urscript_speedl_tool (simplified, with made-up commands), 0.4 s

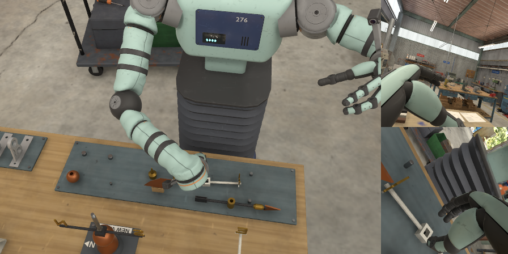R 35 943 551, 26 97 -1, 6 -1 100, 36, tips 13 15 104, 20 63 105, 5 63 105. L 238 433 407, -93 29 -21, -7 42 90, 81, tips 13 10 103, 18 -89 104, 3 -89 105. Base. Camera 997, 0 79 61, 100 0 0

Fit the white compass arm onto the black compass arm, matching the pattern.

right: speedl(in_tool([0.001, 0.000, 0.091, 0.00, 0.00, 0.00]), a=5)
right: rq_move(143)
right: set_thumb([0.000, 0.000, 0.000])
right: set_index([0.000, 0.000, 0.000])
right: set_middle([0.000, 0.000, 0.000])
left: speedl(in_tool([0.000, 0.000, 0.000, 0.00, 0.00, 0.00]), a=5)
left: rq_move(0)
left: set_thumb([0.000, 0.000, 0.000])
left: set_index([0.000, 0.000, 0.000])
left: set_middle([0.000, 0.000, 0.000])
set_base([0.000, 0.000, 0.000])
